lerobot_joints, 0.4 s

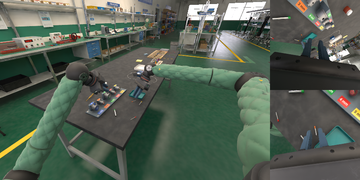R joints 86 64 -89 106 -63 70 -62, 731 -291 45, -8 56 -83, 99 14 0, 20. L joints 49 11 -37 118 45 -98 143, 725 -101 155, 43 -54 -72, 84 -3 54, 20. Torso joints 512. Camera 145 -40 493, 78 -33 -53, -39 -92 0
{"right_j1.pos": 86.0, "right_j2.pos": 63.6, "right_j3.pos": -88.8, "right_j4.pos": 105.8, "right_j5.pos": -63.4, "right_j6.pos": 69.7, "right_j7.pos": -61.9, "right_grip.pos": 18, "left_j1.pos": 49.4, "left_j2.pos": 10.9, "left_j3.pos": -36.6, "left_j4.pos": 117.9, "left_j5.pos": 45.2, "left_j6.pos": -97.8, "left_j7.pos": 143.0, "left_grip.pos": 18, "t1.pos": 512.2}

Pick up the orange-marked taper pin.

{"right_j1.pos": 85.6, "right_j2.pos": 63.5, "right_j3.pos": -88.9, "right_j4.pos": 105.6, "right_j5.pos": -63.7, "right_j6.pos": 69.9, "right_j7.pos": -62.4, "right_grip.pos": 18, "left_j1.pos": 50.5, "left_j2.pos": 10.7, "left_j3.pos": -37.6, "left_j4.pos": 117.6, "left_j5.pos": 45.2, "left_j6.pos": -98.0, "left_j7.pos": 141.1, "left_grip.pos": 18, "t1.pos": 512.2}
